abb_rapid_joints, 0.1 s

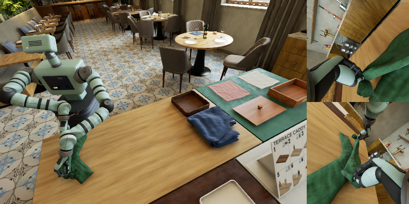R joints 106 7 -103 101 79 -93 154, 392 120 72, 6 0 -100, 100 6 6, 0, tips 13 42 101, 18 46 105, 6 48 106. L joints 57 47 -44 77 70 -63 11, 647 240 71, 17 22 -96, -79 61 0, 0, tips 15 -36 103, 18 -48 106, 6 -42 103. Torso joints 244. Base. Camera 1021 780 853, -78 -8 -62, -5 100 -6
T_ROB_R: MoveAbsJ [106.3,7.3,-103.1,101.1,78.6,-93.4,153.5], vmax, fine, tool0;
T_ROB_R: g_MoveTo 0.0;
T_ROB_R: Set_thumb [12.7,41.9,100.9];
T_ROB_R: Set_index [18.3,46.2,104.9];
T_ROB_R: Set_middle [6.3,48.2,106.5];
T_ROB_L: MoveAbsJ [56.8,46.9,-44.4,76.9,70.1,-63.0,10.7], vmax, fine, tool0;
T_ROB_L: g_MoveTo 0.0;
T_ROB_L: Set_thumb [14.9,-36.4,102.7];
T_ROB_L: Set_index [17.8,-48.3,106.1];
T_ROB_L: Set_middle [5.7,-42.2,103.2];
Set_torso [244.2];
Set_base [0.0,0.0,0.0];

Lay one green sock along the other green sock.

T_ROB_R: MoveAbsJ [106.6,4.6,-102.6,99.9,79.8,-94.5,154.8], vmax, fine, tool0;
T_ROB_R: Set_thumb [17.9,66.9,83.9];
T_ROB_R: Set_index [16.1,23.3,91.8];
T_ROB_R: Set_middle [3.9,34.5,98.4];
T_ROB_L: MoveAbsJ [54.7,49.4,-43.8,79.6,70.8,-62.5,10.4], vmax, fine, tool0;
T_ROB_L: Set_thumb [18.5,-67.4,82.7];
T_ROB_L: Set_index [16.0,-20.5,91.0];
T_ROB_L: Set_middle [4.1,-35.3,99.0];
Set_base [0.0,-0.1,0.0];
